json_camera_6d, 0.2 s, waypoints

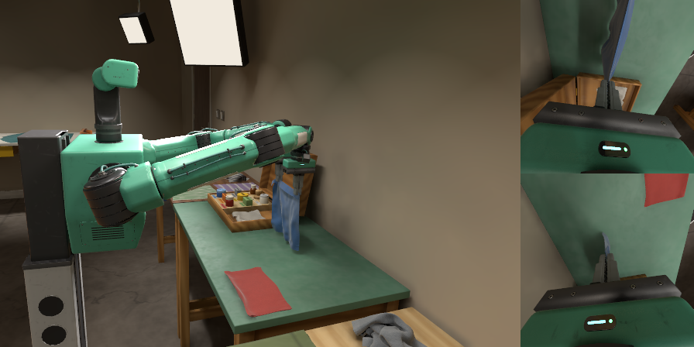R 137 66 1417, -4 97 24, -95 4 -32, 3. L 78 21 1597, -4 97 23, -94 4 -33, 3. Base. Camera 648, 3 -97 -24
{"right": {"position": [0.137, 0.066, 1.417], "rotation": [0.322, 0.235, -0.917, -0.946, 0.043, -0.321], "gripper": 0.003}, "left": {"position": [0.078, 0.021, 1.597], "rotation": [0.329, 0.230, -0.916, -0.944, 0.042, -0.328], "gripper": 0.003}, "base": [0.000, 0.000, 0.000]}

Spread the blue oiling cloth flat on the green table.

{"right": {"position": [0.122, 0.080, 1.416], "rotation": [0.323, 0.232, -0.918, -0.946, 0.044, -0.322], "gripper": 0.005}, "left": {"position": [0.062, 0.035, 1.595], "rotation": [0.332, 0.235, -0.914, -0.943, 0.043, -0.331], "gripper": 0.005}, "base": [0.000, 0.000, 0.000]}
